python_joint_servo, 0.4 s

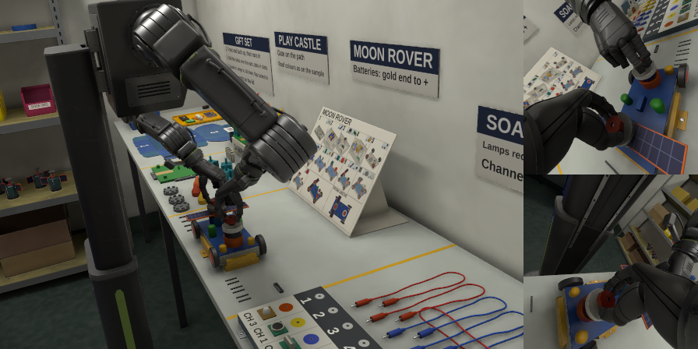R joints 35 45 -91 119 68 -56 -63, 191 -71 920, 0 -1 -100, -65 76 -1, 24, tips 11 21 104, 20 57 105, 5 57 105, -8 34 53, -17 33 48. L joints -5 46 -75 131 -23 -61 53, 191 64 919, 0 0 -100, -83 56 0, 24, tips 13 -21 104, 20 -57 105, 5 -58 105, -8 -34 53, -18 -33 48. Torso joints 924. Base. Camera -120 -1171 1451, 32 88 -35, 92 -38 -9
right.servo_j([0.603, 0.786, -1.584, 2.080, 1.194, -0.976, -1.104])
right.gripper.move(0.024)
right.move_thumb(0.011, 0.021, 0.104)
right.move_index(0.020, 0.057, 0.105)
right.move_middle(0.005, 0.057, 0.105)
right.move_ring(-0.008, 0.034, 0.053)
right.move_little(-0.017, 0.033, 0.048)
left.servo_j([-0.085, 0.796, -1.302, 2.283, -0.398, -1.059, 0.928])
left.gripper.move(0.024)
left.move_thumb(0.013, -0.021, 0.104)
left.move_index(0.020, -0.057, 0.105)
left.move_middle(0.005, -0.058, 0.105)
left.move_ring(-0.008, -0.034, 0.053)
left.move_little(-0.018, -0.033, 0.048)
torso.move(0.924)
base.move(0.000, 0.000, 0.000)

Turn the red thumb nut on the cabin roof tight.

right.servo_j([0.048, 0.914, -1.231, 2.263, 0.310, -0.752, 0.000])
right.gripper.move(0.009)
right.move_thumb(0.016, 0.038, 0.099)
right.move_index(0.019, 0.049, 0.103)
right.move_middle(0.005, 0.049, 0.103)
right.move_ring(-0.008, 0.034, 0.050)
right.move_little(-0.017, 0.033, 0.046)
left.servo_j([0.531, 0.910, -1.704, 2.226, 0.397, -0.656, 0.074])
left.gripper.move(0.008)
left.move_thumb(0.013, -0.038, 0.099)
left.move_index(0.019, -0.049, 0.103)
left.move_middle(0.005, -0.050, 0.102)
left.move_ring(-0.008, -0.034, 0.050)
left.move_little(-0.017, -0.033, 0.045)
